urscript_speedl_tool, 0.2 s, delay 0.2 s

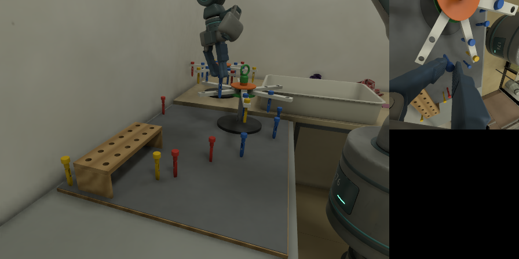R 98 169 831, 19 95 -23, 64 -30 -71, 17. Base. Camera 409, 1 41 91, 100 -3 0

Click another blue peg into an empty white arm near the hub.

speedl(in_tool([0.059, -0.048, -0.022, -0.02, 0.09, -0.23]), a=5)
rq_move(232)
set_base([0.000, 0.000, 0.00])
